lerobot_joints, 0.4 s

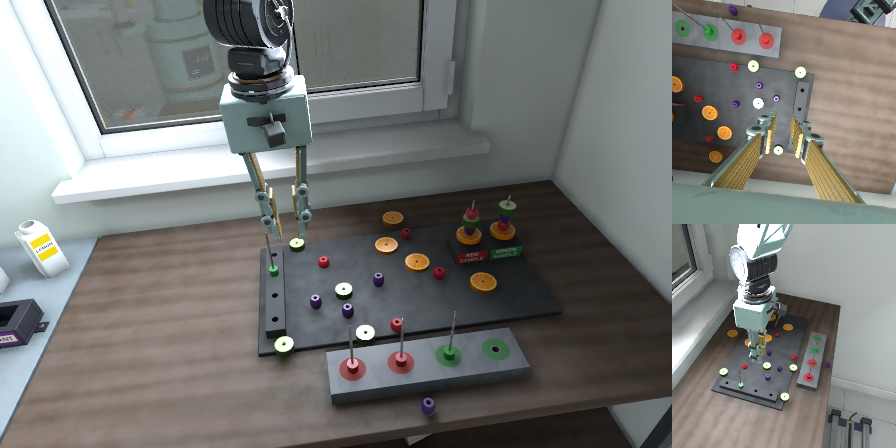R joints 4 37 116 -2 28 -34, 710 -48 199, -1 -2 -100, -53 85 -1, 28. Torso joints 234. Base. Camera 218 -412 659, 69 38 -61, 43 -90 -7
{"j1.pos": 3.5, "j2.pos": 36.9, "j3.pos": 115.6, "j4.pos": -2.1, "j5.pos": 27.7, "j6.pos": -33.8, "grip.pos": 16, "t1.pos": 234.1, "forward.pos": 0.0, "left.pos": 0.0, "turn_left.pos": 0.0}

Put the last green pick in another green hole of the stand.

{"j1.pos": -1.6, "j2.pos": 39.2, "j3.pos": 113.5, "j4.pos": 0.2, "j5.pos": 27.3, "j6.pos": -30.7, "grip.pos": 16, "t1.pos": 234.1, "forward.pos": 0.1, "left.pos": 0.0, "turn_left.pos": 0.0}
